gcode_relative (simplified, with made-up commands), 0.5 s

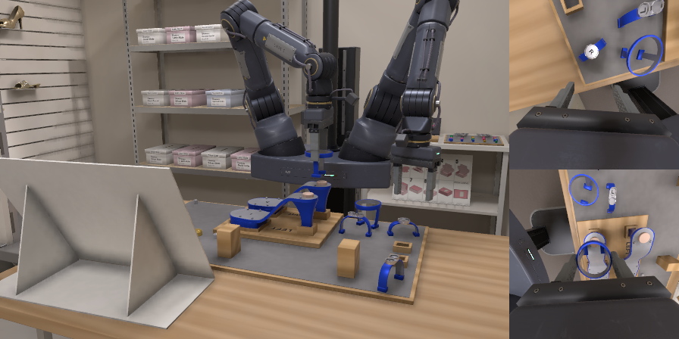R 378 82 977, 0 0 -100, 100 0 0, 62. L 342 317 885, 0 0 -100, -38 -92 0, 74. Base. Camera 1524 409 1199, -89 -40 -22, -40 91 -2

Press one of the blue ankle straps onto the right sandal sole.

T1 G91 G1 X0.4 Y-0.8 Z-3.5 A-0.2 B-0.2 C0.0 S52.7
T2 G91 G1 X0.0 Y0.0 Z0.0 A0.0 B0.0 C0.0 S73.6
